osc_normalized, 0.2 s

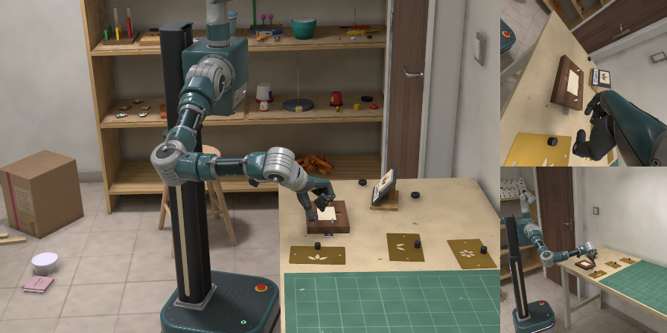R 474 -449 78, 41 -5 -91, 18 98 3, 18, tips 16 24 106, 17 70 107, 6 44 74, -10 41 66, -21 39 60. Base. Camera 820 -2098 960, -28 87 -40, 95 29 -4

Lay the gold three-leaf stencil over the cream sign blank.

[0.012, -0.106, -0.035, -0.021, -0.063, 0.220, 0.62, 0.000, 0.000, 0.000, 0.000, 0.000, 0.000, 0.000, 0.000, 0.000, 0.000, 0.000, 0.000, 0.000, 0.000, 0.000, 0.000, 0.000, 0.000]
